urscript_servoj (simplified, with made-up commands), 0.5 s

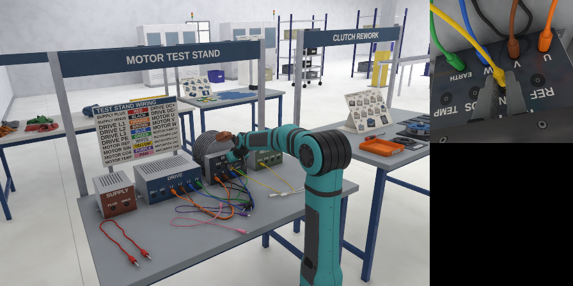R joints 12 -2 111 12 33 -19, 748 -113 104, 63 -1 -78, 2 100 0, 12. Base. Camera -437 643 735, 82 -46 -33, -51 -86 -5
servoj([0.2008, -0.0376, 1.9396, 0.2155, 0.5766, -0.3261])
rq_move(227)
set_base([0.000, 0.000, 0.0000])

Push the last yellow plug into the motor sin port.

servoj([0.1942, -0.0130, 1.9104, 0.1992, 0.5864, -0.3085])
rq_move(236)
set_base([0.000, 0.000, -0.0001])
